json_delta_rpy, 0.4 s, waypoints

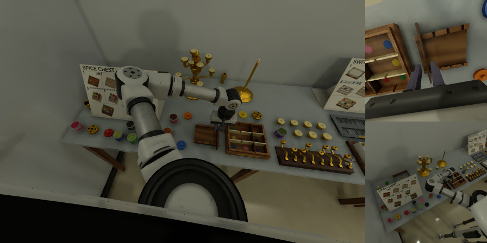R 626 -128 75, 0 0 -100, 0 100 0, 22. Base. Head 8 56. Camera 240 10 689, 55 8 -83, 14 -99 0

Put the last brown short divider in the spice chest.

{"arm": {"position": {"x": -0.5, "y": -1.7, "z": -45.1}}}
